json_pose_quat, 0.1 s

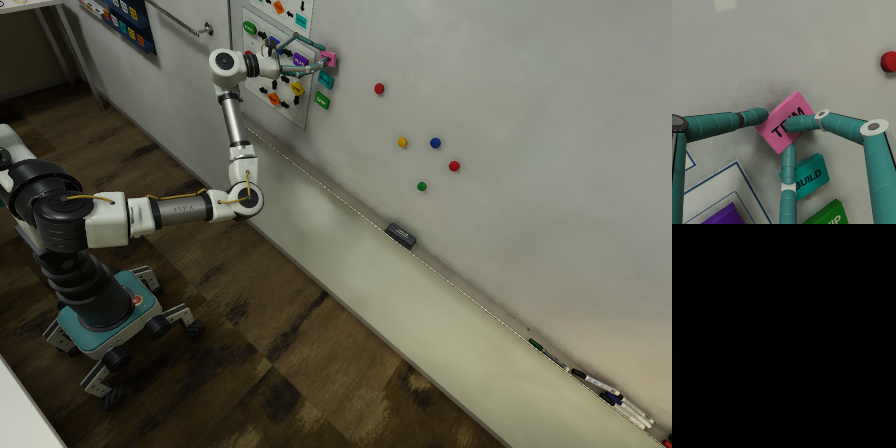R 822 -247 1304, 89 -45 6, -22 -56 -80, 24, tips 0 -24 198, 7 4 194, -18 16 198. Base. Camera 22 -830 1819, 55 26 -79, 63 -76 19
{"arm": {"position": [0.822, -0.247, 1.304], "rotation": [0.168, -0.526, 0.440, -0.709], "gripper": 0.024, "thumb": [0.000, -0.024, 0.198], "index": [0.007, 0.004, 0.194], "middle": [-0.018, 0.016, 0.198]}, "base": [0.000, 0.000, 0.000]}

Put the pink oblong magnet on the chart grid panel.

{"arm": {"position": [0.809, -0.247, 1.303], "rotation": [0.167, -0.526, 0.440, -0.709], "gripper": 0.014, "thumb": [0.000, -0.021, 0.197], "index": [0.016, 0.009, 0.197], "middle": [-0.019, 0.006, 0.197]}}
